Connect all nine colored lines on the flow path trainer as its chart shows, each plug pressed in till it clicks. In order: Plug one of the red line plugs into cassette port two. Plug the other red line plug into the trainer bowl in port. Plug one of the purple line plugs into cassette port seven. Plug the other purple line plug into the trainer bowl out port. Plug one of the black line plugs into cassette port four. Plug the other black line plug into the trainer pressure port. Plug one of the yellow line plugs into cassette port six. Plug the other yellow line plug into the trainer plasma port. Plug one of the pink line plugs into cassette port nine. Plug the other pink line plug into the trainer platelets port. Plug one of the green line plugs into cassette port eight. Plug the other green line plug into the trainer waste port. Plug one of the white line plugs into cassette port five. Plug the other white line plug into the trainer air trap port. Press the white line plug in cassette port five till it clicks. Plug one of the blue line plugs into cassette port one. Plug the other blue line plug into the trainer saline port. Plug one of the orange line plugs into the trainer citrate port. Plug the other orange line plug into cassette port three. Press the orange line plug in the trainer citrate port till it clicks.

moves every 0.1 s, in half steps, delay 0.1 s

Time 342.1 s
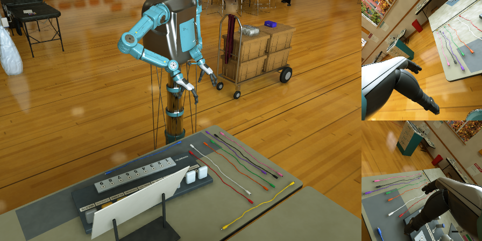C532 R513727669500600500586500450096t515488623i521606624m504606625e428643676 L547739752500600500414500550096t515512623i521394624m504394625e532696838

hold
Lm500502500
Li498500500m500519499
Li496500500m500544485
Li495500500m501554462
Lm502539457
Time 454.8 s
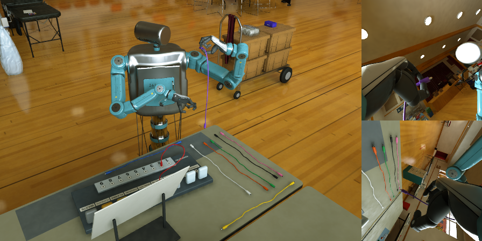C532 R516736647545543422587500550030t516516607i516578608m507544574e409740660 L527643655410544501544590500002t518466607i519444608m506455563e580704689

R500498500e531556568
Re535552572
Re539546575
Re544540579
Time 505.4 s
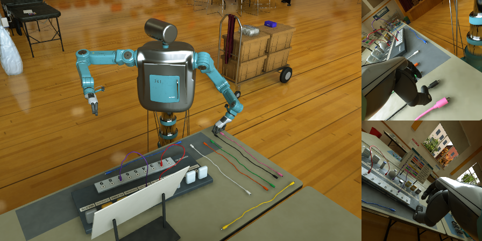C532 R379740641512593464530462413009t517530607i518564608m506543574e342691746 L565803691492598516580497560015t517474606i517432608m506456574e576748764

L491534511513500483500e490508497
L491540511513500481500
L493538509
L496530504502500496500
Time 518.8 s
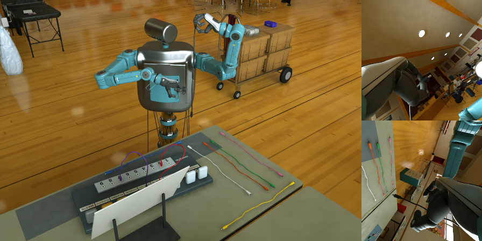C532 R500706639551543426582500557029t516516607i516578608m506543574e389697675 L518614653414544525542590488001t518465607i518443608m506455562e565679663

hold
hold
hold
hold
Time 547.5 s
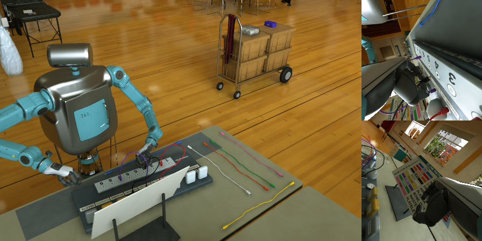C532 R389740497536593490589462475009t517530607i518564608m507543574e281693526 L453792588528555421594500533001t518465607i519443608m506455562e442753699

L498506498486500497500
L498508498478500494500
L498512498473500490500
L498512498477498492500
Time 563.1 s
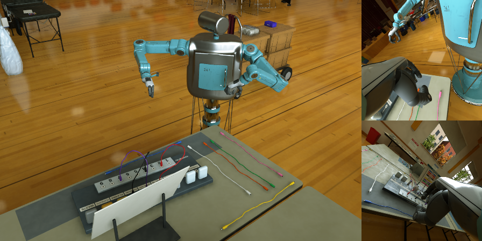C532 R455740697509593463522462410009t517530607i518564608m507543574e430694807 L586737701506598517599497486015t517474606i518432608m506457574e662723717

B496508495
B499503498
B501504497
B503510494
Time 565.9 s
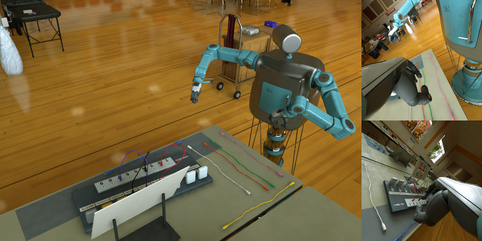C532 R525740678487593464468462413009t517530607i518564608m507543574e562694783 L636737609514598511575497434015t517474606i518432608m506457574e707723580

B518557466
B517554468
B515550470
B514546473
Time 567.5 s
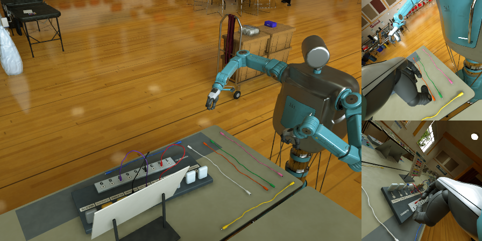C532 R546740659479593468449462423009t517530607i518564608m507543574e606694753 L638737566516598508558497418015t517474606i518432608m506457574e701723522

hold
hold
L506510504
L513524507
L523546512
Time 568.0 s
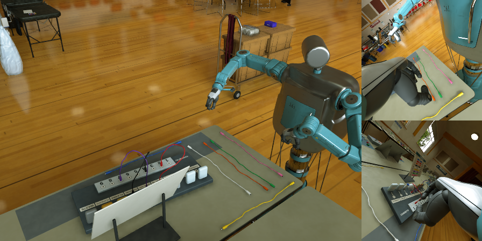C532 R546740659479593468449462423009t517530607i518564608m507543574e606694752 L638737566516598508558497418015t517474606i518432608m506457574e702723522

L533566518
L544584523
L550594525500498500500
L548600525
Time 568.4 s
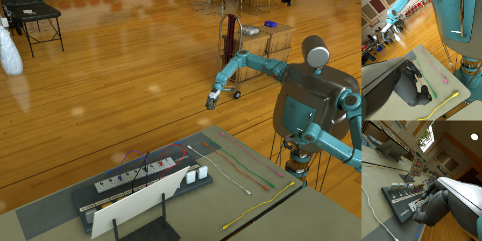C532 R546740659479593468449462423009t517530607i518564608m507543574e606694752 L645751570516598508558497418015t517474606i518432608m506457574e712728523

L542604523
L529606516
L519610509
L508610503
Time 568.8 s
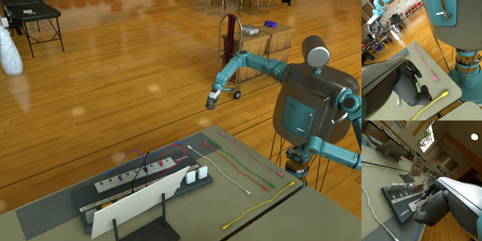C532 R546740659479593468449462423009t517530607i518564608m507543574e606694752 L653770574516598508559497419015t517474606i518432608m506457574e724733527

L502606502
L500592500
L500574500
L500550500
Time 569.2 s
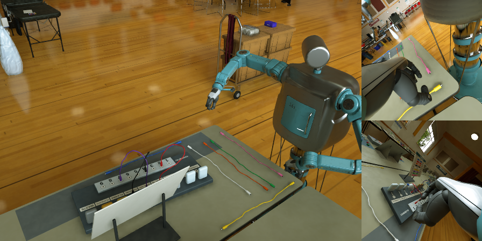C532 R546740659479593468449462423009t517530607i518564608m507543574e606694752 L655795575517598508558497419015t517474606i518432608m506457574e727739533

L500528500
L500512500
L500504500
L500500500498500500500
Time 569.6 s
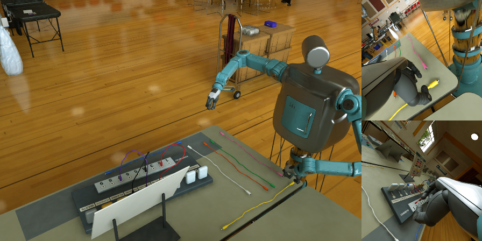C532 R546740659479593468449462423009t517530607i518564608m507543574e606694752 L655802575516598508559497419015t517474606i518432608m506457574e727742535

hold
hold
L504510504
L509522507500498500500
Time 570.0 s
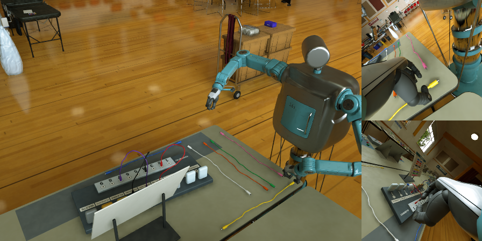C532 R546740659479593468449462423009t517530607i518564608m507543574e606694752 L655802575516598507559496419015t517474606i518432608m506457574e726742535

L511536511
L511542509500498502500
L508538505
L504530504
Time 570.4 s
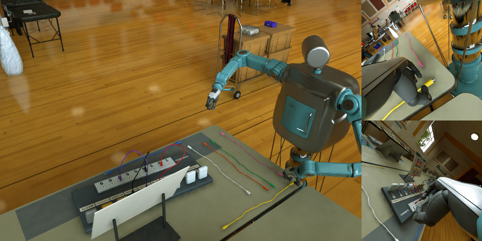C532 R546740659479593468449462423009t517530607i518564608m507543574e606694752 L657809577516598507559496420015t517474606i518432608m506457574e728744537

L500522502
L498514500
hold
L500502500
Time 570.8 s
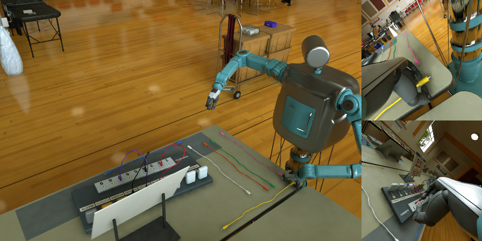C532 R546740659479593468449462423009t517530607i518564608m507543574e606694752 L657814577516598508560497420015t517474606i518432608m506457574e728745538

Lt500498500i500503500
Lt500495500i500505500
hold
Li500504500
Li500504500
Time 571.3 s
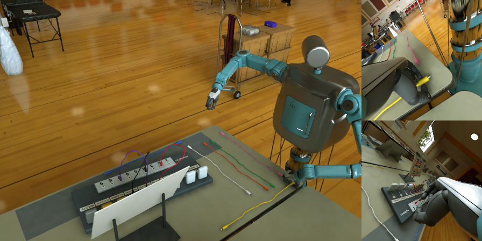C532 R546740659479593468449462423009t517530607i518564608m507543574e606694752 L657814577515599508560497420010t517471606i518435607m506457574e728745539

Lt500499500i500504500
Lt500498500i500504500
Lt500497500i500504500
Lt500496500i500504500
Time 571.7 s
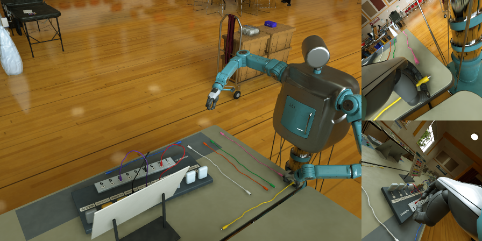C532 R546740659479593468449462423009t517530607i518564608m507543574e606694752 L657814577516598507560497420005t517468606i518440607m506457574e728745539

Lt500501500i500500501
Lt500499499i500501499m500500499
Lt501496498i501503498m500500497
L500500500502498498500t501495497i501504497
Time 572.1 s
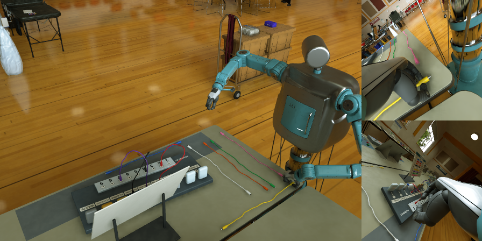C532 R546740659479593468449462423009t517530607i518564608m507543574e606694752 L657814577516599507560497420003t517467607i518442608m506457574e728745538

L500500500506498494500t501495498i501505498m500500497
L498500500511500487500m500500497
L498502498516500477500m500500497
L498502498520500471500t501495498i501505498m500500497
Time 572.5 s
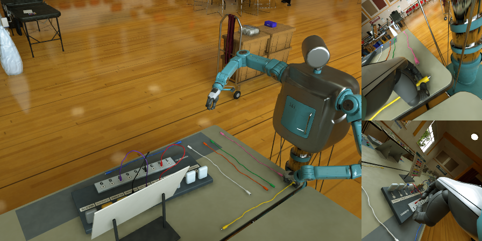C532 R546740659479593468449462423009t517530607i518564608m507543574e606694752 L657814577520597512560497420002t518466606i519443607m506456570e726746539

L500502500524498468500t500495498m500500497
L500502500524498468500
L500502500524498466500m500500497
L500502500524500466500
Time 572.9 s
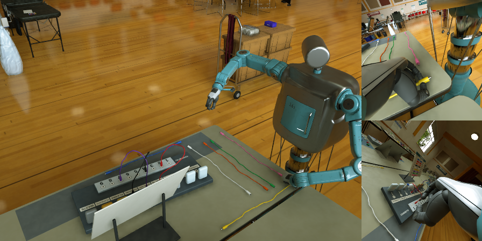C532 R546740659479593468449462423009t517530607i518564608m507543574e606694752 L658814578538589525560497420001t518466606i519443607m506456566e717748540

L500502500524500468500
L500502500522500470500t501495498m500499499
L500502500513500481500
hold
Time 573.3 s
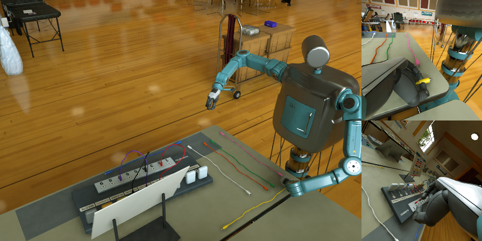C532 R546740659479593468449462423009t517530607i518564608m507543574e606694752 L658814578559570542560497420001t517466606i519443607m507456564e706750543

hold
hold
hold
hold
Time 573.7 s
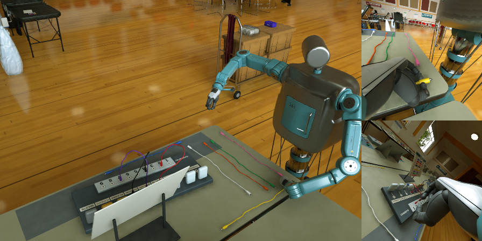C532 R546740659479593468449462423009t517530607i518564608m507543574e606694752 L658814578560567543560497420002t518466606i519443607m506455563e704751544

hold
L500500500t501491496i501509496
L500496500t502487493i502512493
L500488500i502513492
L500476500t502486493
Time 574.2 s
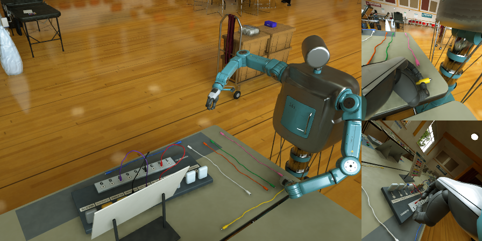C532 R546740659479593468449462423009t517530607i518564608m507543574e606694752 L658813578560567542560497420001t518465606i519443607m506455563e704750544

L500456500i502513492
L502434500
L504414500
L506398500502498500500
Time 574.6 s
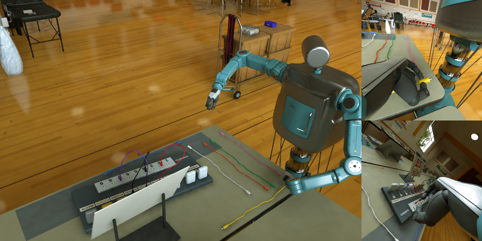C532 R546740659479593468449462423009t517530607i518564608m507543574e606694752 L659804578560568542560497420001t518465606i520443608m506455563e708748541

L510390499504498504500
L516386501507498510500
L522386500511496517500
L524388500514496523500e556456468
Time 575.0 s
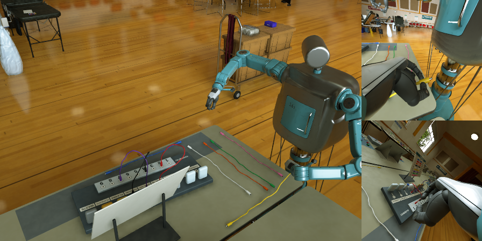C532 R546740659479593468449462423009t517530607i518564608m507543574e606694752 L660782578557569544561500420001t518465606i520443608m506455563e716742534

L526388498516494525500
L526386498516494527500
L528388498516494529500
L530390496516496529500
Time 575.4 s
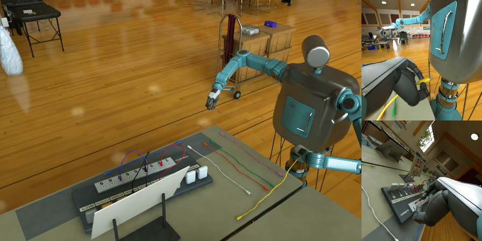C532 R546740659479593468449462423009t517530607i518564608m507543574e606693752 L665761578544574551562516423001t518465606i520443608m506455563e728732528

L538394491518496529500
Rt500497500i500503500 L543400485518494529500
R502498498498500502500t499491500i499508500 L541422485514494523500e569398489
R504498496t498488501i499512500m500500501 L533442486511496517500e556420498
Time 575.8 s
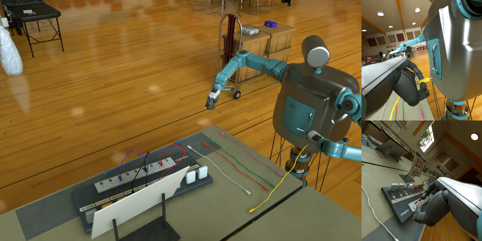C532 R546740659479593468449462423010t517529607i518565608m507543574e606693752 L672736577524575561558540429001t518465606i520443608m506455563e743718525

R502498494498502502500t499490501 L529454488509498515500e543474515
R503498492496502504500t499495500 L529456486509498515500e538532531
R511496483491502511500 L535444482511496519500
R516492473485504517500t500499499 L539430477514496525500
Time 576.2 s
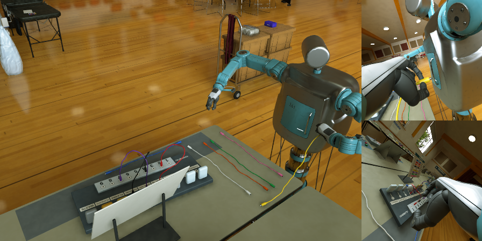C532 R546740657477591466450459424028t516517607i516577608m506543574e607694753 L679725575513574567554551433001t518465606i520443608m506455563e753711527

R523488462479504521500 L516432477516496531500
R529486454476504526500 L481444479516494533500
R530486446472502528500 L442456478516494533500e455520481
R530486446472500530500 L418468474518494533500t503487493m500499499e424544479
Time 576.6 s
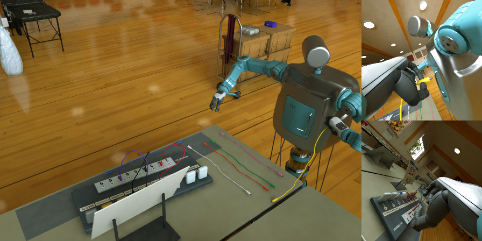C532 R551737650463582455455442432029t516517607i516577608m506543575e610707753 L681711571495567574544568441001t518465606i520443608m506455563e755722533

R530486446474496530500 L404474469518494533500t502490495i500511494e397572489
R533484448474492528500 L399474465516492533500t503488494i501512493e374582501
R536486447474490528500 L399474461514494531500t502487494e374560503
R539486449474486528500 L401476459514494525500t502486493i503513492
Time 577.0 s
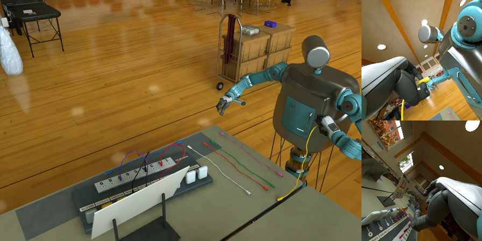C532 R557733637450562440470422445029t516517607i516577608m506543575e619734744 L662705564477554581528583452001t519465606i518444607m506454562e735734530

R543484451478482528500 L413474462509494519500
R545486451480480527500 L430470469505496514500
R547486451482478527500 L452464477
R547486453484476525500 L475458488
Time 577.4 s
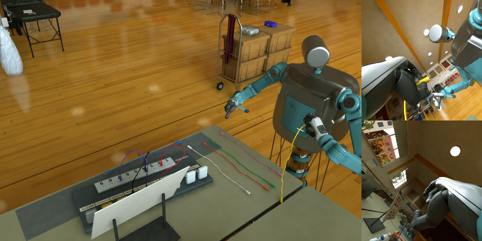C532 R565729628447543427490411455029t516517607i516577608m506543575e624746735 L645699557468545583517589459001t519465606i519444608m506454562e714737529

R549484455488474525500 L492446495
R549484455490472527500 L498432498
R545484453494470526500 L500414500
R543484453496470526500 L500402500e457460483
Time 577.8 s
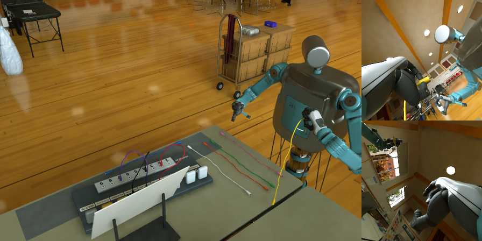C532 R577725616456522413518407467029t516517607i516577608m506543575e621749730 L640687555467544583516590459001t519465606i519444608m506454562e707731526

R539484453500470526500 L500392500
R537482451502472526500 L500388500
R535482452506472526500 L500386500
R533482452508472528500 L500386500502498502500
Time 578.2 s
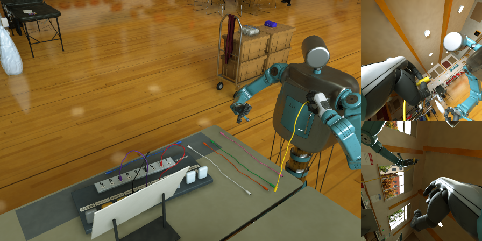C532 R586721605472514405542413475029t516517607i516577608m506543575e609745724 L640665555467545583516589458001t519465606i519444608m506454562e697720521

R531480452510474527500 L500386500e467420488
R533480450512476529500 L500386500t500487493e469412492
R535480450514478529500 L502386500e468408498
R535480450516480529500 L502388500e470406504
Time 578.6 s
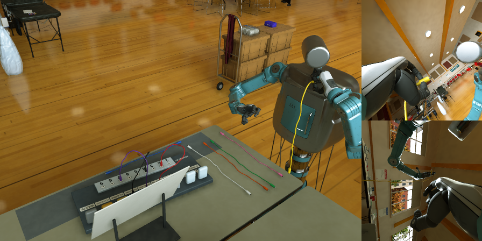C532 R594717595487516402563425479029t516517607i516577608m506543575e595735716 L640641555467544583516590459001t519465606i519444608m506454562e690702519

R535478452518482531500 L500396500
R535478452518486533500 L500408500
R535478450518490533500 L500434500
R537478449520492533500 L502458500
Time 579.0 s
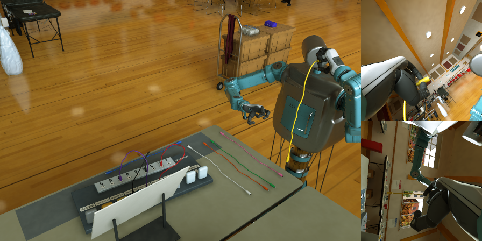C532 R601713584494525403581444481029t516517607i516577608m506543575e583721705 L640619555467544583516590459001t519465606i519444608m506454562e683683521

R539478449520494533500 L500480500
R539478449520498533500 L500492500
R541478451518504535500
R541478451516508535500
